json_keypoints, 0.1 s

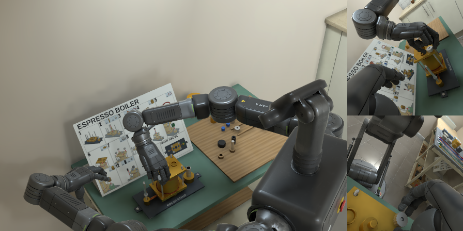R 478 -1 157, -4 1 -100, -93 37 4, 26, tips 15 26 125, 24 67 125, 6 67 126, -10 40 66, -21 39 59. L 597 195 208, -4 -28 -96, 10 95 -28, 96, tips 15 12 123, 21 -106 124, 4 -106 125, -13 -107 122, -28 -104 102. Base. Camera -147 727 1281, 45 -60 -66, -83 -56 -6
{"right": {"points": [482.7, -3.1, 276.5, 499.5, -10.1, 155.6, 456.6, 7.2, 157.5], "thumb": [14.8, 26.0, 124.6], "index": [24.1, 67.4, 125.2], "middle": [6.1, 67.2, 125.5], "ring": [-9.7, 40.1, 65.8], "little": [-21.1, 38.9, 59.4]}, "left": {"points": [601.1, 228.9, 323.1, 602.2, 250.5, 191.6, 590.9, 139.8, 224.5], "thumb": [15.0, 12.0, 123.1], "index": [21.1, -105.7, 124.2], "middle": [4.0, -106.2, 125.3], "ring": [-12.5, -106.9, 121.5], "little": [-28.1, -104.4, 102.2]}, "base": [0.0, 0.0, 0.000]}

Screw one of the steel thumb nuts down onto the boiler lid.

{"right": {"points": [482.8, -3.2, 276.5, 494.7, -8.3, 155.9, 461.8, 5.2, 157.3], "thumb": [14.8, 31.5, 124.6], "index": [24.1, 63.5, 125.2], "middle": [6.1, 61.4, 125.5], "ring": [-9.7, 40.5, 65.7], "little": [-21.0, 39.5, 58.7]}, "left": {"points": [601.0, 229.0, 323.2, 602.2, 250.6, 191.7, 590.9, 139.9, 224.6]}, "base": [-0.1, -0.1, 0.000]}
